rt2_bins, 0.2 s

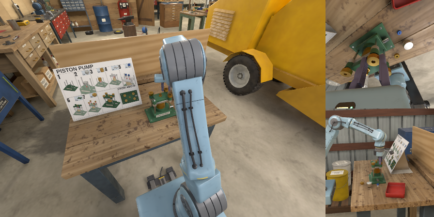R 566 -107 154, 0 0 -100, -34 -94 0, 26. Base. Camera 16 153 573, 67 -28 -69, -38 -92 0

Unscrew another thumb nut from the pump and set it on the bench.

0 132 128 128 127 127 210 192 128 128 128
